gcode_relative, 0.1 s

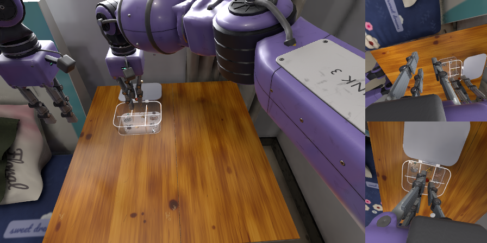R 741 126 682, -1 -1 -100, 3 -100 1, 12. L 620 287 753, 0 0 -100, 100 2 0, 32. Camera 251 -4 1106, 67 -3 -74, -5 -100 0

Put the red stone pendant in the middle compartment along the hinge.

T1 G91 G1 X0.1 Y0.1 Z-9.6 A0.0 B0.0 C0.0 S8.6
